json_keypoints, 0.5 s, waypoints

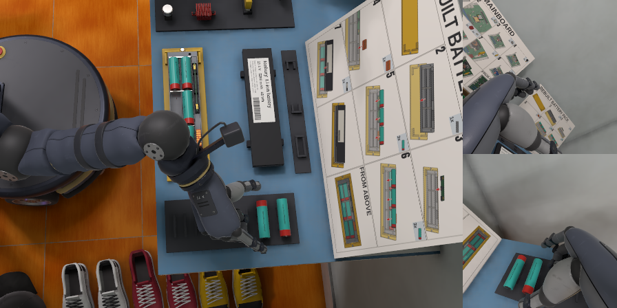R 636 -430 47, 66 3 -75, 5 -100 0, 62, tips 15 -6 124, 15 100 126, 7 44 75, -10 40 66, -22 39 60. L 503 59 348, 46 -89 7, -89 -45 3, 96, tips 15 12 123, 21 -106 124, 4 -106 125, -13 -107 122, -28 -104 102. Base. Camera 538 -544 808, 7 28 -96, 100 -3 7
{"right": {"points": [556.8, -433.6, 136.4, 634.5, -389.0, 46.7, 638.2, -471.2, 46.7], "thumb": [15.2, -5.6, 124.3], "index": [15.3, 99.6, 125.5], "middle": [6.5, 43.7, 74.6], "ring": [-10.1, 40.2, 66.2], "little": [-21.6, 39.0, 60.0]}, "left": {"points": [447.9, 165.5, 340.0, 450.9, 32.6, 349.4, 554.2, 85.3, 346.3], "thumb": [15.0, 12.0, 123.1], "index": [21.1, -105.7, 124.2], "middle": [3.9, -106.2, 125.3], "ring": [-12.6, -106.9, 121.5], "little": [-28.2, -104.4, 102.2]}, "base": [0.0, 0.0, 0.000]}

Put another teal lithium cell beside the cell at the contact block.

{"right": {"points": [556.1, -433.2, 100.6, 639.9, -400.5, 16.1, 642.5, -458.8, 16.3], "thumb": [15.4, 10.6, 124.6], "index": [15.4, 84.0, 125.9], "middle": [6.5, 43.7, 74.9], "ring": [-10.2, 41.0, 66.1], "little": [-21.3, 38.9, 60.4]}, "left": {"points": [448.0, 165.1, 339.9, 451.0, 32.2, 349.3, 554.3, 85.0, 346.2]}}
